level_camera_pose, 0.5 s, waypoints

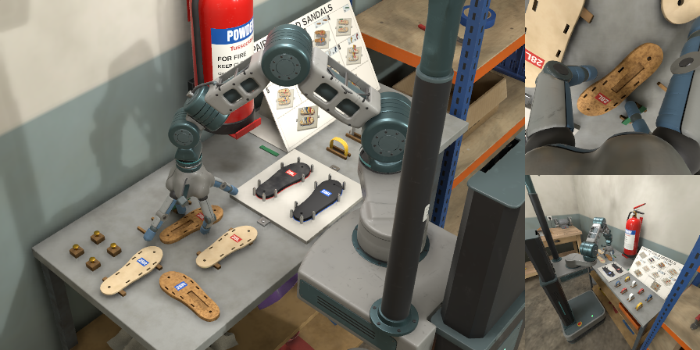R -162 1239 1352, 0 100 0, -65 0 76, 70, tips 0 -44 158, 124 0 138, 0 44 158, -124 0 138. Base. Camera 1263, 0 63 77, 100 0 0
R460810588500600500435500576070t500500500i500500500m500500500r500500500 B500500500

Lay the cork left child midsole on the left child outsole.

R460812588500600500435500576060t500505500i500500501m500495500r501500501
